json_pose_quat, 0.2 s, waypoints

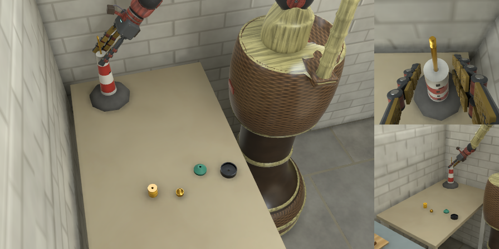R 655 -131 210, 69 8 -72, 11 -99 0, 52. Camera 575 983 1086, -13 -64 -76, -98 20 1
{"arm": {"position": [0.655, -0.131, 0.210], "rotation": [0.021, -0.926, -0.050, -0.373], "gripper": 0.052}}

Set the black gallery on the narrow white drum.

{"arm": {"position": [0.648, -0.130, 0.219], "rotation": [0.023, -0.928, -0.050, -0.368]}}
